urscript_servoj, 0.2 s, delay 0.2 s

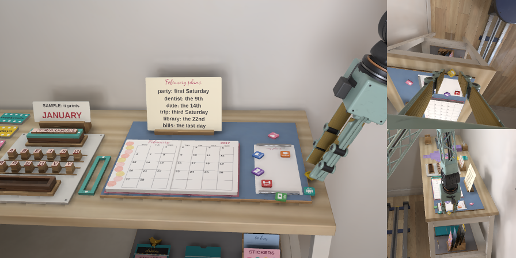R joints -11 43 131 112 20 13, 640 227 45, 16 36 -92, -92 39 0, 49. Torso joints 149. Base. Camera -29 703 622, 83 -22 -52, -29 -96 -5
servoj([-0.1870, 0.7539, 2.2907, 1.9488, 0.3575, 0.2273])
rq_move(185)
set_torso([0.149])
set_base([0.000, 0.000, 0.0000])

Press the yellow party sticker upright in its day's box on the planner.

servoj([-0.1947, 0.7864, 2.2685, 1.9448, 0.3655, 0.2405])
set_base([0.000, 0.000, 0.0001])
